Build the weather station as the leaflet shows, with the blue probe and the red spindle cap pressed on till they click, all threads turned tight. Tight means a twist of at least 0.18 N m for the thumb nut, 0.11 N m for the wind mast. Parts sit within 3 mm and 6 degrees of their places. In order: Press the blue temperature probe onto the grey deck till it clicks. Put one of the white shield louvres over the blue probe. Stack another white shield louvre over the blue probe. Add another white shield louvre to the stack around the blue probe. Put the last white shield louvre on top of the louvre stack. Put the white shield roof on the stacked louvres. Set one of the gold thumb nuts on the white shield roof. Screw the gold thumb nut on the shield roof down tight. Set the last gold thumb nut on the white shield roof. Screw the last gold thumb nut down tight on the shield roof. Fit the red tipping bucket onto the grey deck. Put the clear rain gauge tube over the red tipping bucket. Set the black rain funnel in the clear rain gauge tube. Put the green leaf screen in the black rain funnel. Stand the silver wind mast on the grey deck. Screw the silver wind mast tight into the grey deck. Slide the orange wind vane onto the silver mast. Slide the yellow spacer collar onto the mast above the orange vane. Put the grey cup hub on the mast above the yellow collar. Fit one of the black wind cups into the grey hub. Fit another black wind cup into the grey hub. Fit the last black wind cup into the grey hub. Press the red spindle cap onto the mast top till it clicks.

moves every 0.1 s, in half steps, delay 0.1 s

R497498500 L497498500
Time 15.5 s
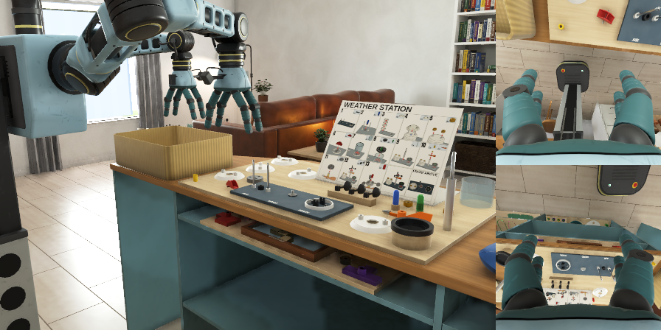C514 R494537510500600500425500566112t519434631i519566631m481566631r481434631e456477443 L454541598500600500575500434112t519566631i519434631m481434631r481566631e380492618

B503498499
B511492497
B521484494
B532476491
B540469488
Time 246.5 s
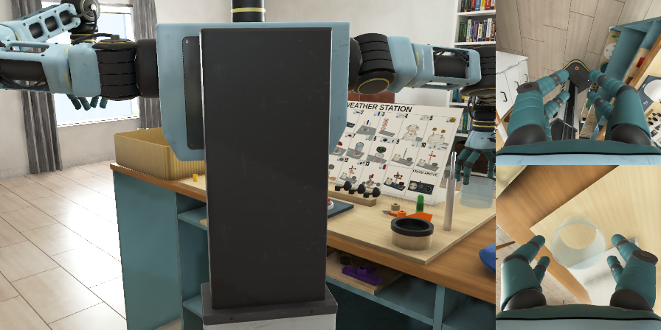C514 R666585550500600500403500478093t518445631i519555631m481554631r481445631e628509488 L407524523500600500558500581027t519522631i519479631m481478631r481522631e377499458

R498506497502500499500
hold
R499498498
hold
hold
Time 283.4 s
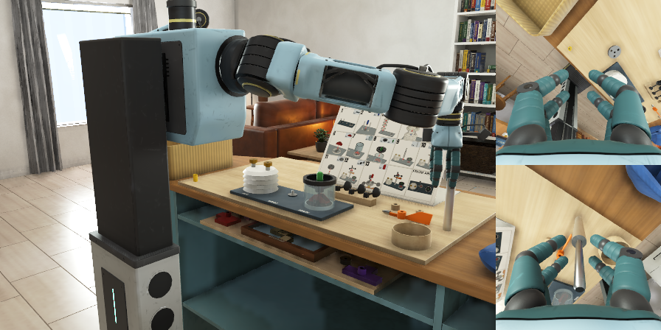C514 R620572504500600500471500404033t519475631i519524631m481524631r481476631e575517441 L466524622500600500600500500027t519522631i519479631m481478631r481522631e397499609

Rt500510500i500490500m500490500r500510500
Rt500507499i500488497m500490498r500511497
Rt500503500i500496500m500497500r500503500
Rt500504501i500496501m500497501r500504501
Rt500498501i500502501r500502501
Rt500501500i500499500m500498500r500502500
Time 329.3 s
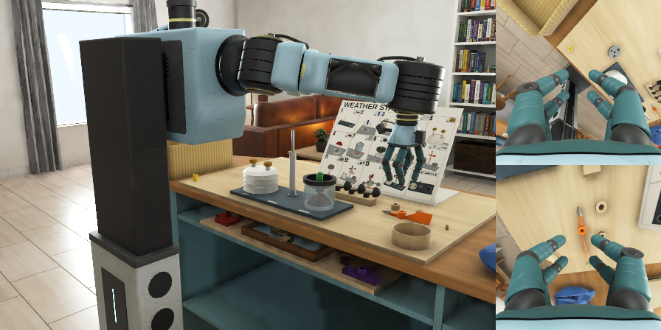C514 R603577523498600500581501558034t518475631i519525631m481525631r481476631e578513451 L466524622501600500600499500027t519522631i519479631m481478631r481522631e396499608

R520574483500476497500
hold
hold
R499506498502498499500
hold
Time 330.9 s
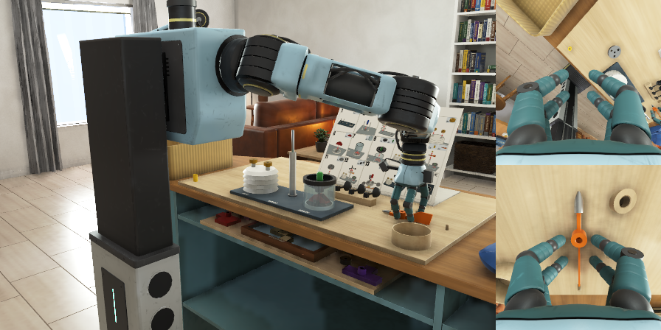C514 R607599520499600500573500568034t518475631i519525631m481525631r481476631e577521453 L466524622500600500600500500027t519522631i519479631m481478631r481522631e397499608

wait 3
R497500500
Re503496508
hold
R498498501
hold
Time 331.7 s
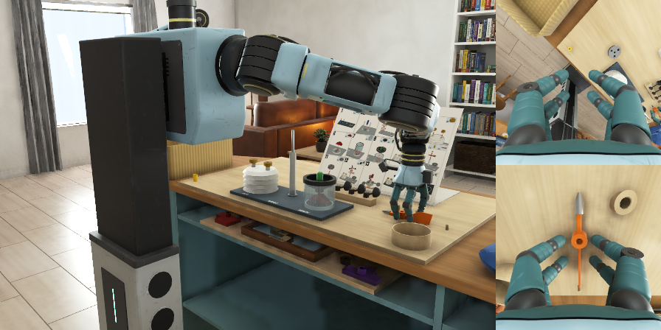C514 R607599521499600500573500568034t518475631i519525631m481525631r481476631e577521454 L466524622500600500600500500027t519522631i519479631m481478631r481522631e397498608

hold
hold
Rt500507500i500495500m500494500r500505500
Rt500504499i500496499m500495499r500504499
Rt500514495i500480494m500480493r500520494
Rt500505500i500496501m500495500r500504501
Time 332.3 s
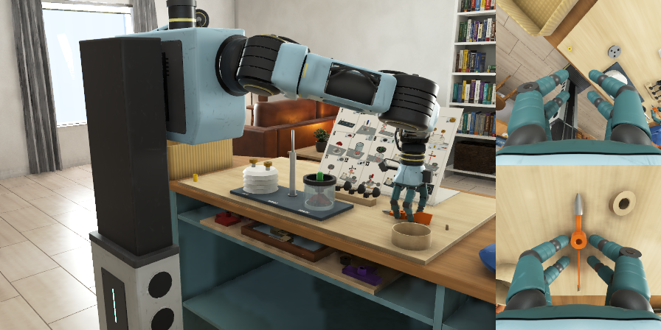C514 R607599521499600500573500568025t518480631i519521630m481520631r481479630e577521454 L466524622500600500600500500027t519522631i519479631m481478631r481522631e397498608

Rt500500501i500502501m500498501r500501501
Rt500502500i500495499m500499501r500501500
Rt500514494i500476489m500480490r500521490
Rt500524486i500462477m500466477r500535477
R499494498t500526485i500463475m500469477r500531478
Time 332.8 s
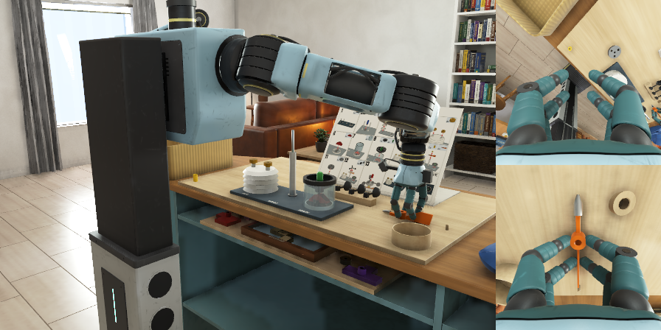C514 R607599521499600500573500568015t518484630i519515630m481507627r481493627e577521454 L466524622500600500600500500027t519522631i519479631m481478631r481522631e397498608

R496470508t500523487i500465477m500474482r500526482
R494444522t500522489i500464477
R486422552t500522488i500464476m500473481
R476412584
R463406603
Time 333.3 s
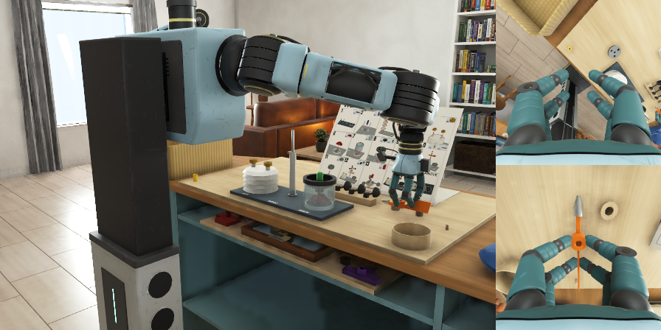C514 R606591525500600500573500568014t519485629i519515630m481506627r481494627e578519455 L466524622500600500600500500027t519522631i519479631m481478631r481522631e397498608

R450404609
R435400601
R422400590
R410398577
R402398570
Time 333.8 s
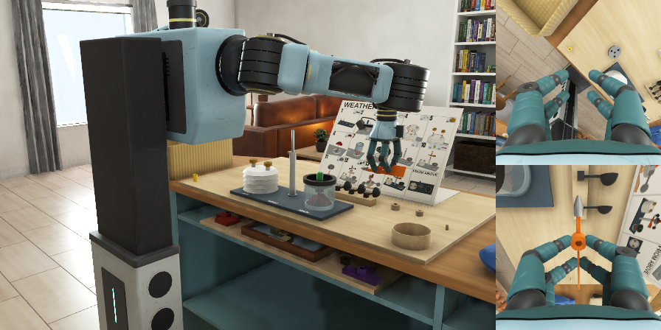C514 R595572545500600500573500568014t519485629i519515630m481506627r481494627e579514469 L466524622500600500600500500027t519522631i519479631m481478631r481522631e397498608

R398398563
R395400563
R394400561
R390404559
R381414546
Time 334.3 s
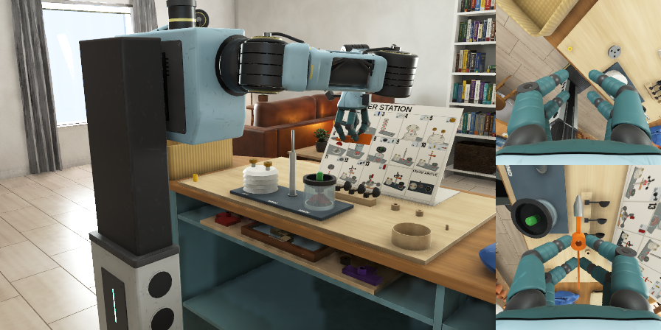C514 R575553558500600500573500568014t519485629i519515630m481506627r481494627e578508481 L466524622500600500600500500027t519522631i519479631m481478631r481522631e396498608

R370428532
R364452509
R367476490
R391500482
R423516482
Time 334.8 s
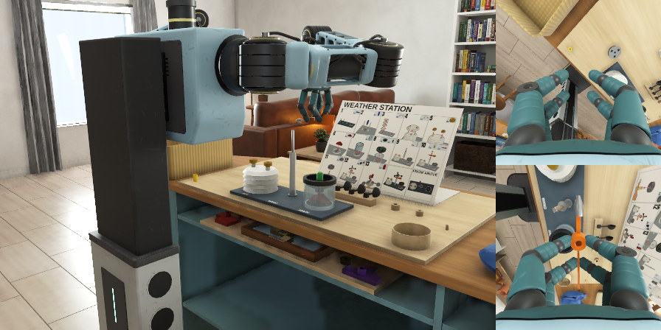C514 R550542563500600500573499568014t519486629i519515630m481506627r481494627e574503491 L466524622500600500600500500027t519522631i519479631m481478631r481522631e396498608

R456518487
hold
hold
R498502497
hold
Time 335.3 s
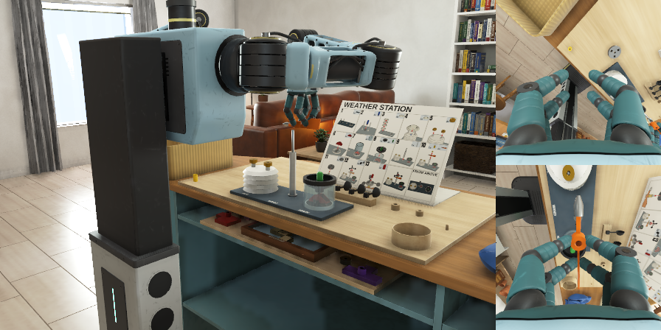C514 R542544561500600500573500568014t519486629i519515630m481506627r481494627e573504493 L466524622500600500600500500027t519522631i519479631m481478631r481522631e397498608

Rt499522489i500463475
hold
hold
R501500494
hold
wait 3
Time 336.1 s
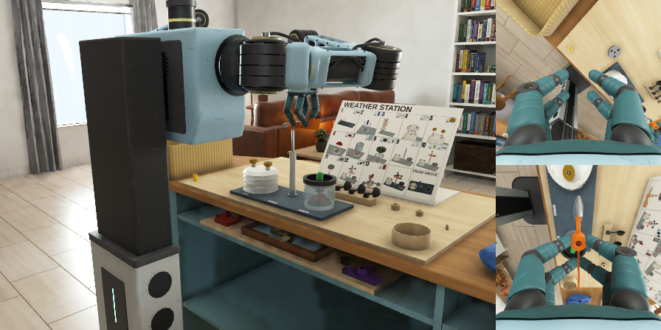C514 R542544561500600500573500568014t518485629i519515630m481506627r481494627e573505492 L466524622501600500600499500027t519522631i519479631m481478631r481522631e397498608

R499500498
R494500502
R492500506
R490502507
R490502510
R489502508
R489502508
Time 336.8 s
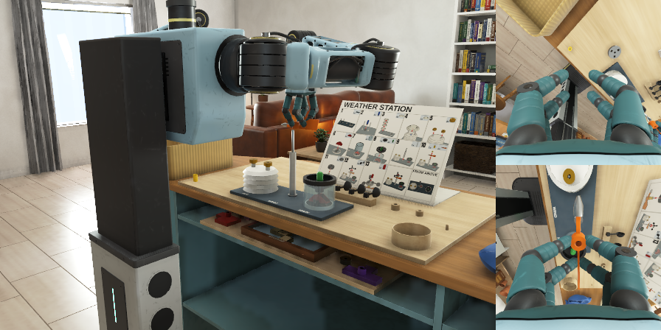C514 R541545562500600500573500568014t518485629i519515630m481506627r481494627e573505494 L466524622501600500600499500027t519522631i519479631m481478631r481522631e397498608

R490502507500502500500
R493504505
R496508501t500521490r500525484
R499510498
R500512497
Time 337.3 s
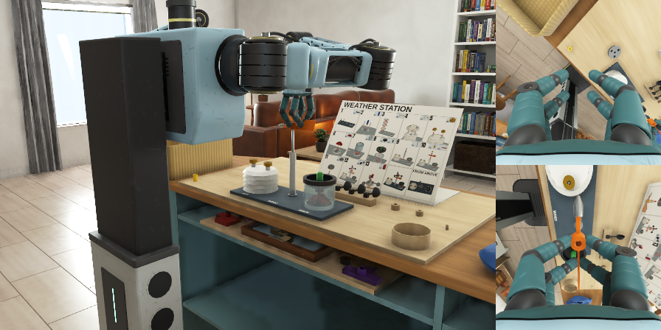C514 R539546564500600500573501568014t518485629i519515630m481506627r481494627e571505496 L466524622501600500600499500027t519522631i519479631m481478631r481522631e397498608

R500512497
R499512496i500464475m500474482
hold
R499504496
Ri500465476m500475483r500524484
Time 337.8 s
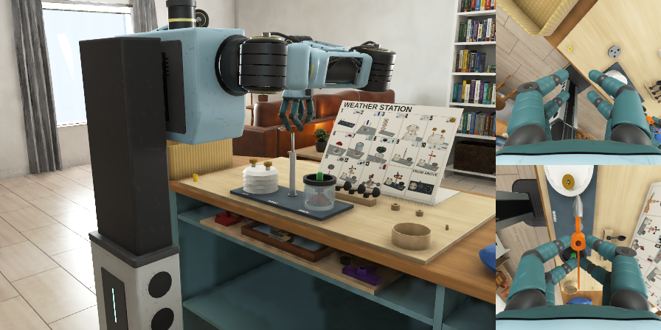C514 R539548564499600500574501568014t518485629i519515629m481506627r481494627e572506496 L466524622500600500600500500027t519522631i519479631m481478631r481522631e397498608

hold
hold
R500526497
R500552497
R500570497
R499570496
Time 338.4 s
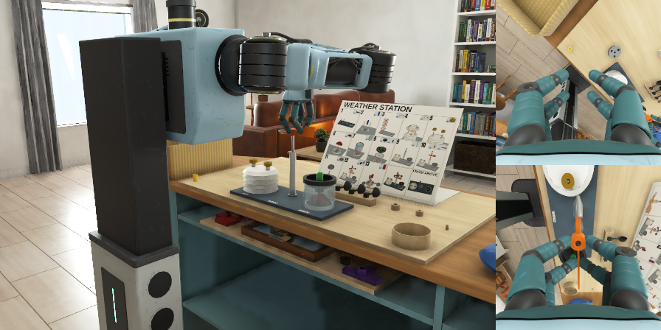C514 R539551564499600500574500568014t518485629i519515629m481506627r481494627e572508496 L466524622501600500600499500027t519522631i519479631m481478631r481522631e397498608

R499558496
R499544496
R500526497
hold
hold
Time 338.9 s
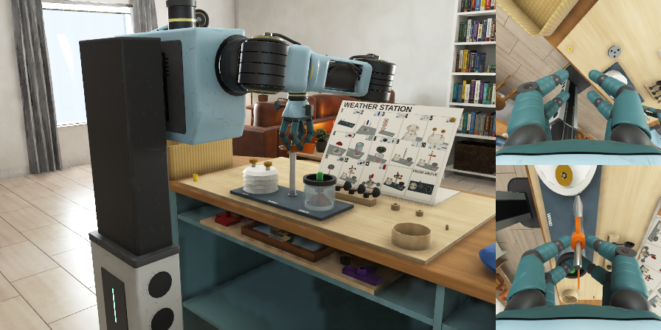C514 R539562564499600500574501568014t518485629i519515629m481506627r481494627e571512495 L466524622501600500600499500027t519522631i519479631m481478631r481522631e397498608

hold
Rt500511496i500480491m500486493r500513494 L495532496
Rt500499500i500499500m500501500r500501500 L488566497
Rt500498500i500502500m500502500r500498500 L482608496500502500500
R498496497t500497500i500504500m500504500r500496500 L478634494
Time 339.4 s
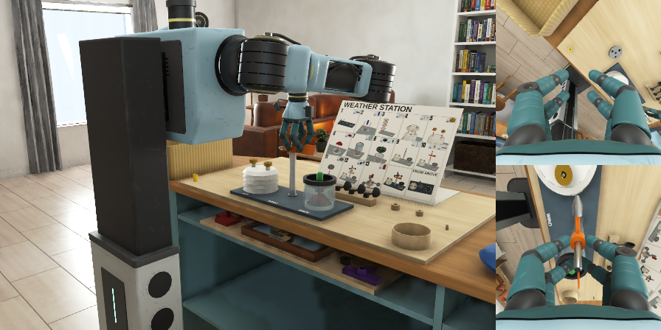C514 R539563564499600500574500568016t519484629i519515630m481507627r481493627e572513495 L466528622500600500600500500027t519522631i519478631m481478631r481522631e395499608

R499468498t500494500i500507500m500511501r500489501 L477650492500504500500
R502432496t500492501i500508501m500514503r500486503 L474656491
R508400487500512500500t500495501i500505501m500512503r500488503 L473660490500504500500
R516388474500528500500t500498501 L473660490
R529408452500558500500m500504501r500496501 L473656490502504499500
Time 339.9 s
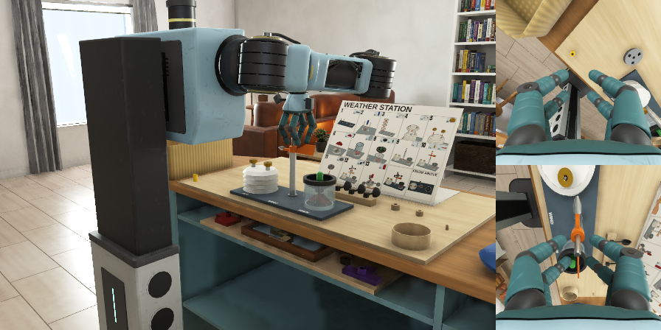C514 R540555564499600500574500567032t519475630i519524630m481520630r481480630e572509495 L461557622500600499600500498027t519522631i519478631m481478631r481522631e387502602

R546434430500586500500e530456432 L476646490
R557456415500608500500i500501500e533458412 L479622491
R563466406498620501500r500499500e531464402 L484592492
R563470403498624501500e524472399 L490556493
R563472403498624501500
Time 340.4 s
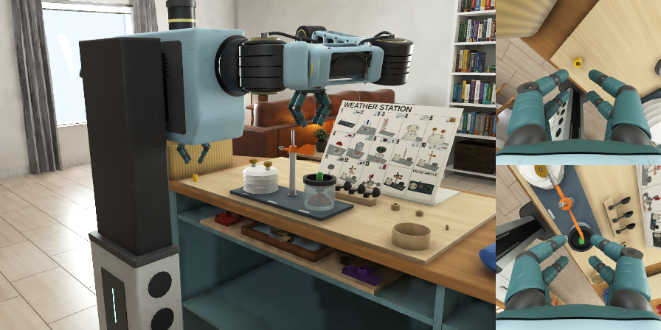C514 R548541552500600501598500519033t519475631i519525631m481524631r481476631e577501482 L457584620500600499600500496027t519522631i519478631m481478631r481522631e387504602

R564472405498624501500
R566472403498624501500
R565472402498624501500 L499500498
R565474402497624500500
R565474402497626500500
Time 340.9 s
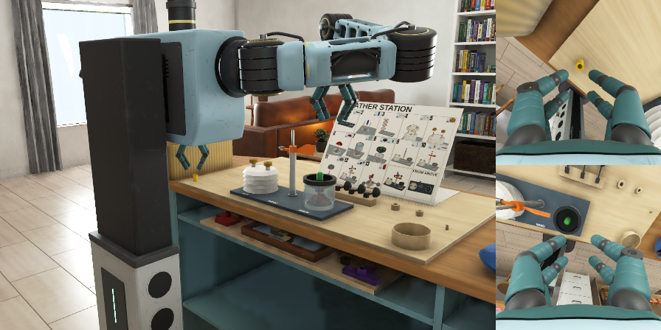C514 R561536534500600502580501440034t519475631i519525631m481524631r481475631e580498461 L456587620500600500600500497027t519522631i519478631m481478631r481522631e387505602

R564472405497626500500
R564472405498626501500
R564472405498624501500e474492413
R563474403498624501500
R563474403498624501500
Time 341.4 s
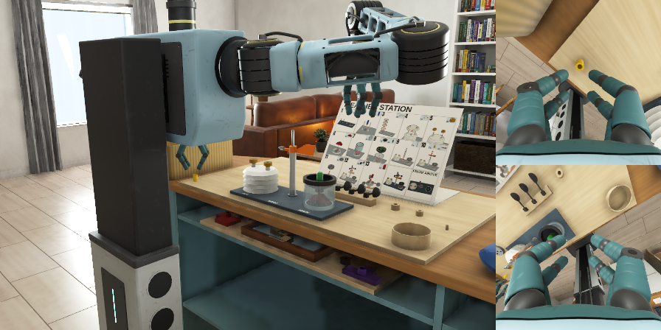C514 R574531516500600501509501400034t519475631i519525631m481524631r481475631e577498443 L456588620500600500600500497027t519522631i519478631m481478631r481522631e387505602

R563474406497622500500
R559476411497614500500
R550480425497596500500
R538484443498574501500
R522490465498546501500
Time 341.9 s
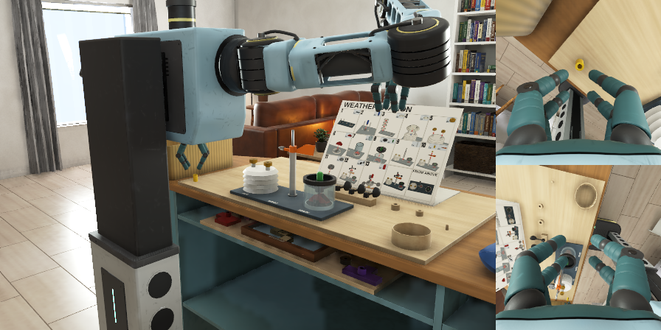C514 R586526499500600501436500423034t519475631i519525631m481524631r481475631e571498429 L456588620500600500600500497027t519522631i519478631m481478631r481522631e387504602

R510494480
hold
hold
hold
hold
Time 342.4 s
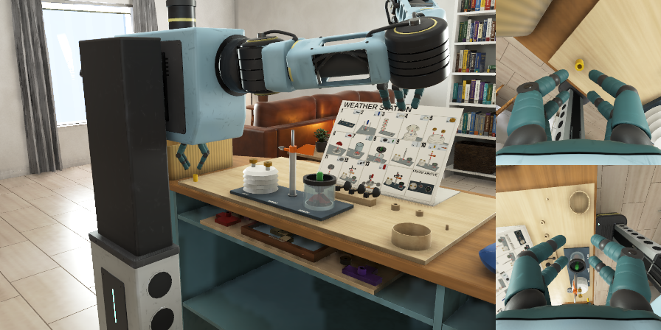C514 R589525495499600500422500437034t519475631i519525631m481524631r481475631e570498426 L456588620500600500600500497027t519522631i519478631m481478631r481522631e387504602

hold
R497500500
hold
hold
R497498500
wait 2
L500522497
L502544496
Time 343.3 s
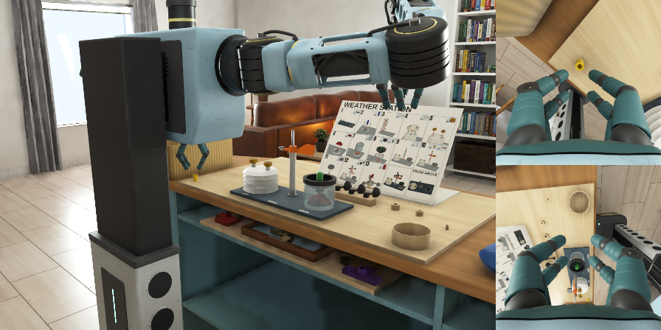C514 R589525495500600500422499437034t519475631i519525631m481524631r481475631e570498427 L456588620500600500600500497027t519522631i519478631m481478631r481522631e387504602

L502560496
L499558496
L498540497
L498522497
hold
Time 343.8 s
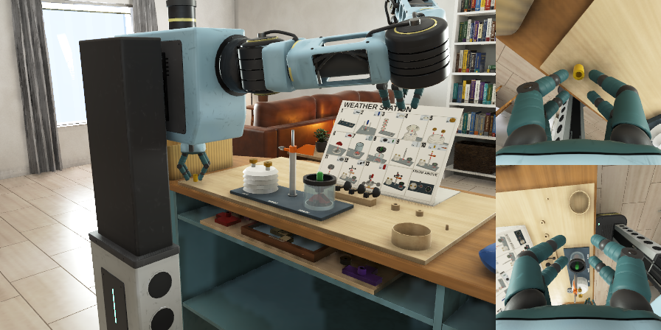C514 R589525495499600500422499437034t519475631i519525631m481524631r481475631e570498427 L457597620500600500600500497027t519522631i519478631m481478631r481522631e390507604

hold
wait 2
Lt500494500i500506500m500506500r500494500
hold
Lt500494500i500506500m500506500r500494500
Li500503500
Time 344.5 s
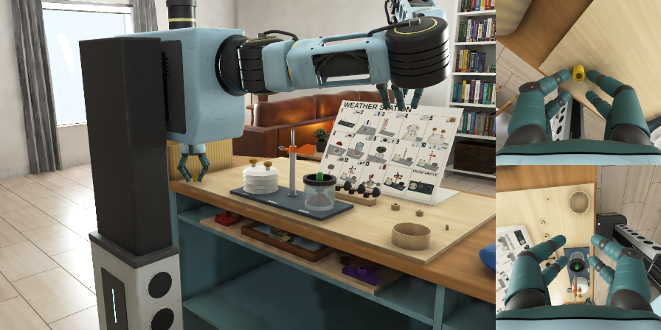C514 R589525495499600500422499437034t519475631i519525631m481524631r481475631e570498427 L457598620500600500600500497022t519519631i519481631m481480631r481520631e391507605

Lt500493497i500511496m500511496r500489496
Lt500499499i500502499m500502499r500498499
Lt500494498i500509497m500508497r500492497
Lt500489496i500515494m500512495r500488495
Lt500485493i500523489m500519490r500481490
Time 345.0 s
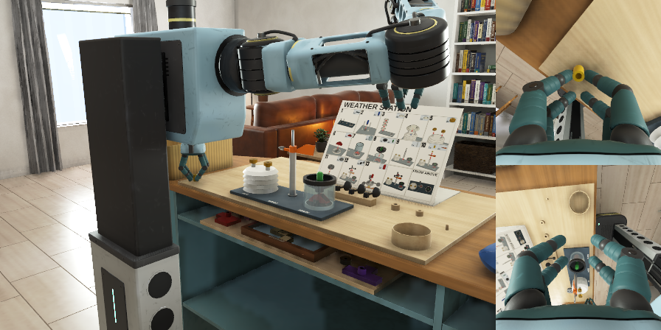C514 R589525495499600500422499437034t519475631i519525631m481524631r481475631e570498427 L457598620500600500600500497012t519514630i519486631m481489629r481511630e391507605

Lt500487494i500521490m500514493r500486493
L504484499500502500500t500489496i500519492m500510495r500490495
L516456498t500490496i500517492m500509496r500491496
L543432499500504500500t500491497i500517493m500508497r500492497
L579418497500506500500i500515494m500507497r500493497
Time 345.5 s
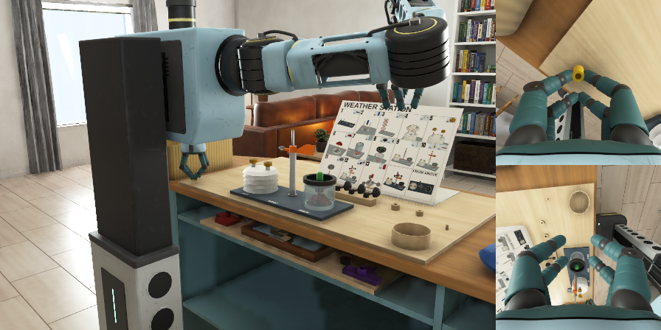C514 R589525495500600500422499437034t519475631i519525631m481524631r481475631e570498427 L457596620500600500600500496009t519512630i519487631m481494628r481506628e391507604

L610414492500508500500t500492497i500514494m500506497r500494497
L627412485500510500500i500513495m500505498r500495498e593508551
L631412473500510500500t500494498i500511496m500503499r500497499e602500550
L626410456500510500500i500510496m500502499r500498499
L619408439500510500500t500495498m500502499r500498499
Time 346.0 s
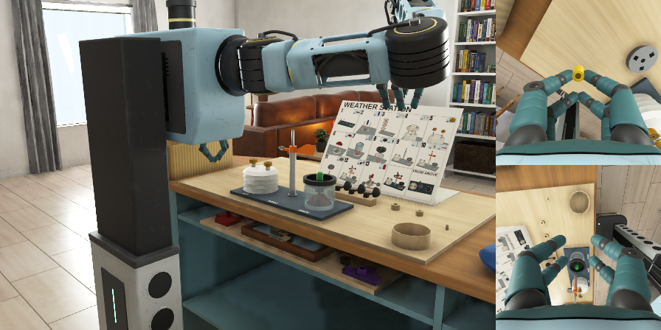C514 R589525495500600500422499437034t519475631i519525631m481524631r481475631e570498427 L477580618500600500600500491010t519513630i519487631m481494628r481506628e403508612

L611408425500510500500t500495499i500509497m500501500r500499500
L607410416500510500500t500496499i500508497
L606410414500510500500m500501500r500499500
L606412414500510500500i500506498m500499500r500501500
L605412413499510498500t500497499i500505498m500498500r500502500
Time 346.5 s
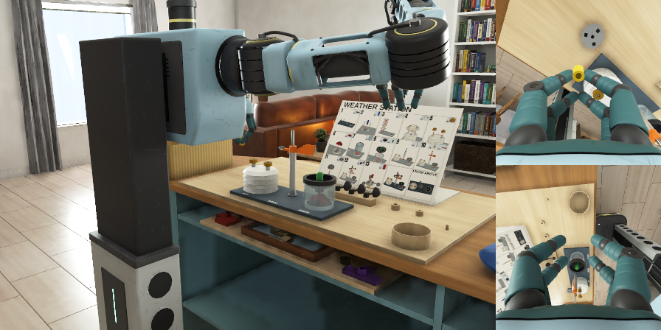C514 R589525495500600500422500437034t519475631i519525631m481524631r481475631e570498427 L500562605500600500599500484011t519513631i519487631m481493629r481507629e425506618

L604412411499510498500i500504499m500497501r500503501
L602414405499510498500t500498500e632460474
L596422397499510498500t500497499i500506498m500499500r500501500
L585436382499512498500m500501500r500499500
L572456370499510498500i500505498
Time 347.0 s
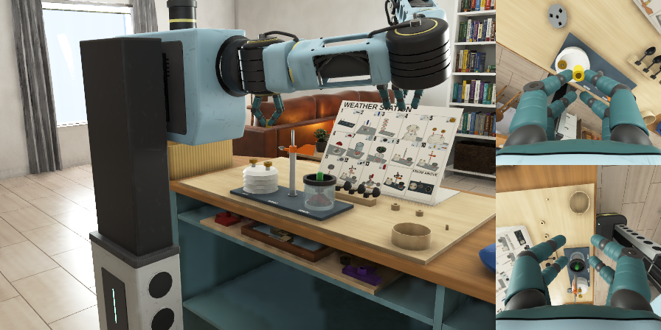C514 R589525495500600500422499437034t519475631i519525631m481524631r481475631e570498427 L521545588499600500597501478011t519514631i519486631m481490630r481510630e450499615

L556474362499510498500m500499500r500501500
L538494374500508497500m500499500r500501500
L523512402500506497500t500498499i500504498
L512520437499504498500t500497499i500505498
L504516468t500496498i500507497m500502499r500498499
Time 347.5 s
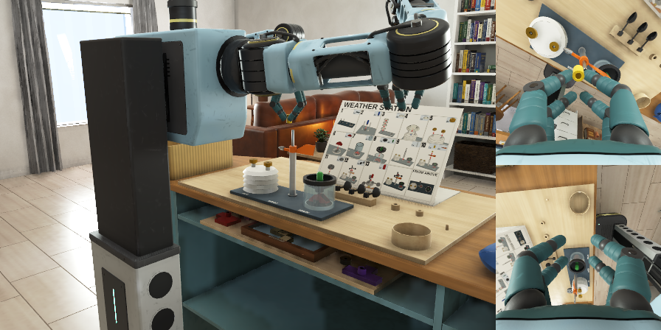C514 R589525495499600500422499437034t519475631i519525631m481524631r481475631e570498427 L533540563500600501596500472011t519514631i519486631m481490630r481510630e470496606

Lt500494498i500509497m500505498r500495498
Li500510496m500505498r500494498
Lt500493498i500512496m500506498r500494498
L497500500i500511496
Lt500494498i500510496m500503499r500498499
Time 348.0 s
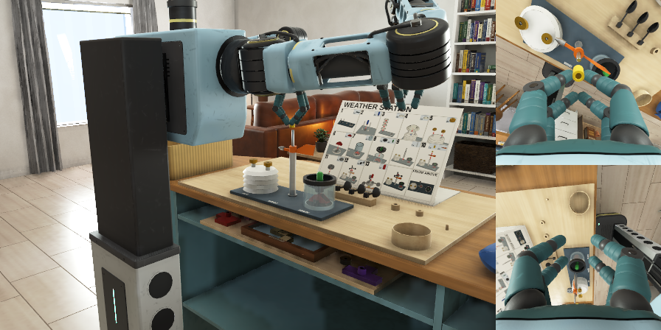C514 R589525495499600500422499437034t519475631i519525631m481524631r481475631e570498427 L534542559500600500596500471010t519513631i519487631m481493628r481506628e472497604

Lt500495498i500508497m500501500r500499500
Lt500496499i500506498m500499501r500501501
L495500503t500497499i500505499m500498501r500502501
Li500504499m500497501r500503501
Lt500498500i500503499m500497501r500503501
Lm500497501r500503501
Lt500499500i500503499m500497501r500503501
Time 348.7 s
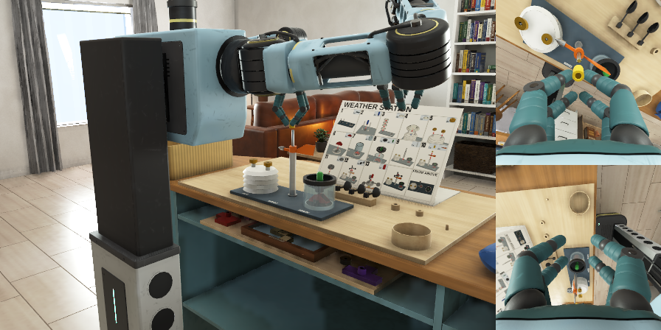C514 R589525495499600500422499437034t519475631i519525631m481524631r481475631e570498427 L534543560500600500596500471011t519514631i519486631m481491630r481509630e472497605

Li500502499
hold
hold
L498500504502500499500m500499500r500501500
L500502510500500497500
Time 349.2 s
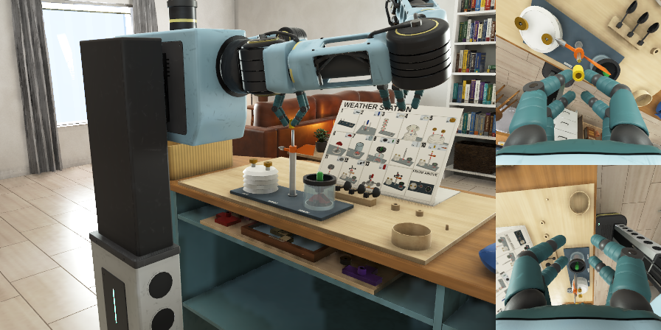C514 R589525495499600500422499437034t519475631i519525631m481524631r481475631e570498427 L534543560500600500596500471012t519514632i519486631m481488631r481512631e472497605

L502502513502500496500t500499499i500502499m500499500
L502502513
L502504513502500496500t500498499i500503499m500501500r500499500
L500506510t500495498i500507498m500505498r500495498
L499510506t500493497i500511496m500509496r500491496
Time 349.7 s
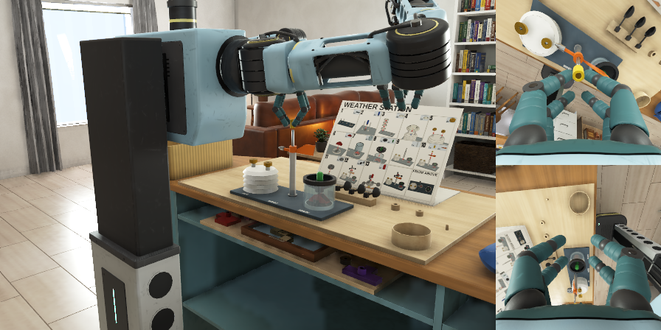C514 R589525495499600500422499437034t519475631i519525631m481524631r481475631e570498427 L535543562501600501596499471012t519514631i519486631m481487631r481513631e471497605

L497512502
L496512501m500505498r500495498
L496512501t500494498
L497512500i500511496m500504499
hold
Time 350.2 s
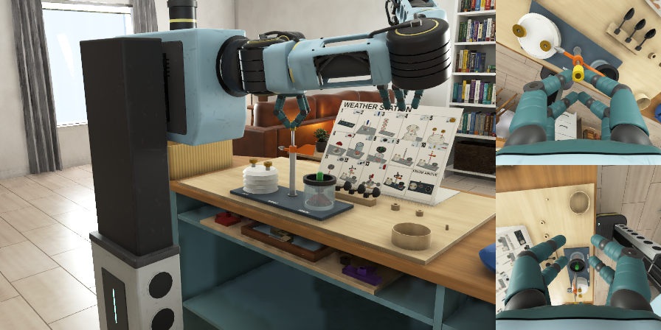C514 R589525495499600500422499437034t519475631i519525631m481524631r481475631e570498427 L535545563502600501596498471010t519513630i519486631m481493628r481507628e471498606

L497504500
Li500510496m500502499
Lr500498499
Lt500495499i500509497m500501500r500499500
Li500508497
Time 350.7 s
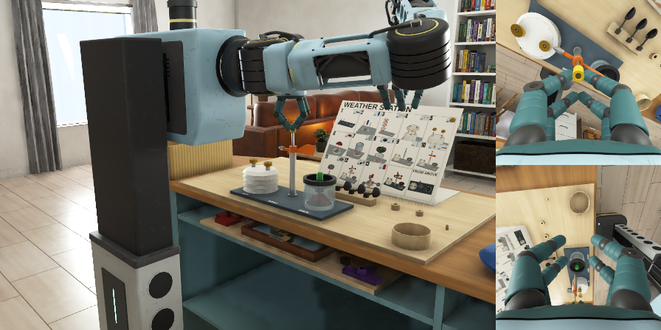C514 R589525495499600500422499437034t519475631i519525631m481524631r481475631e570498427 L535547563502600501596498471010t519513630i519487631m481493629r481507628e471498606

L497502500m500501500
L496518501t500496499i500506498m500499500r500501500
L496534501t500497499i500505499m500498501r500502501
L497544502499500498500t500498499i500504499m500497501r500503501
L497544502i500503499m500497501r500503501
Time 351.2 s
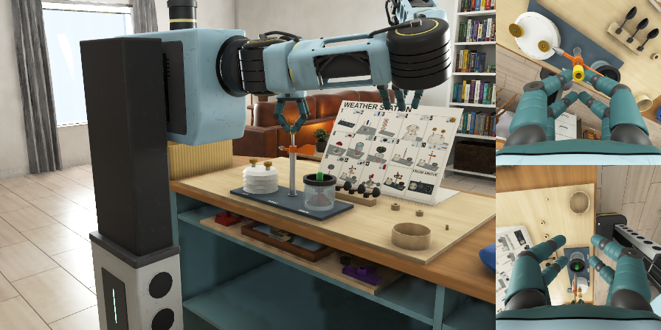C514 R589525495499600500422499437034t519475631i519525631m481524631r481475631e570498427 L535549563502600501596498471011t519513631i519486631m481492629r481508629e471499606

L497538502m500497501r500503501
L496532501t500498500i500502499
L496522501t500497499i500504498m500499500r500500499
Li500505498m500501499r500498499
Lr500499500
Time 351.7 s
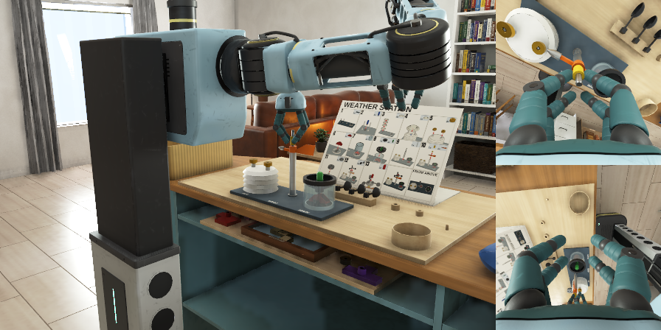C514 R589525495499600500422499437034t519475631i519525631m481524631r481475631e570498427 L535556563503600501596497471012t519514631i519486631m481489630r481511630e470503606

Lt500496499i500506498m500502499r500498500
Lt500495498i500508497m500504499r500496499
hold
Lt500496498i500506498m500502499r500498499
Lt500499499i500502499m500499500r500501500
Lt500501500i500499500m500497500r500503500
Lt500503500i500496500m500495501r500505501
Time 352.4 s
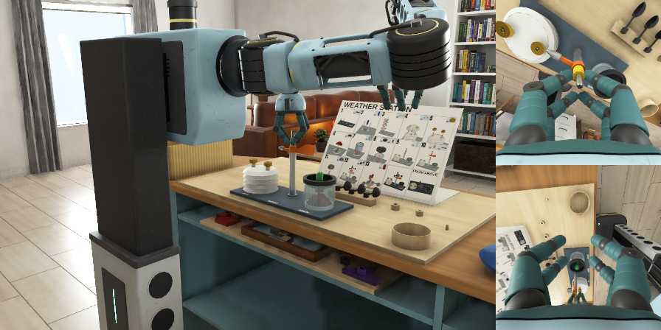C514 R589525495499600500422499437034t519475631i519525631m481524631r481475631e570498427 L535557563503600501596497471012t518514631i519486631m481492629r481508629e470503606

Lt500505500i500495500m500493501r500507501
Lt500517500i500484500m500482501r500519501
L497498500t500522500i500479500m500475501r500525501
Lt500517500i500482500m500479501r500521501
Lt500508500
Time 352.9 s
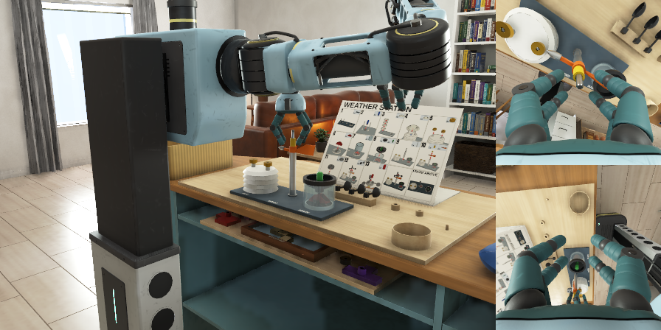C514 R589525495499600500422499437034t519475631i519525631m481524631r481475631e570498427 L535557563503600501596497471048t518534631i519469631m481472631r481529631e470503606

Lm500494500r500506500
Lm500497500
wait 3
L497494500
L497464502
L494432509500498500500
